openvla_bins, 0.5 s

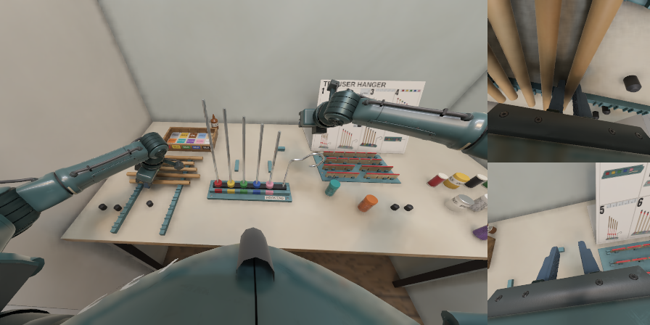R 228 -138 584, 1 -6 100, 100 0 -1, 35. L -359 76 614, -46 61 65, -4 72 -70, 15. Base. Head 3 46. Camera 1288, 0 -70 -72

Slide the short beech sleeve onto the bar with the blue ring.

128 128 128 128 128 128 80 144 77 86 144 133 100 1 128 128 128 128 128
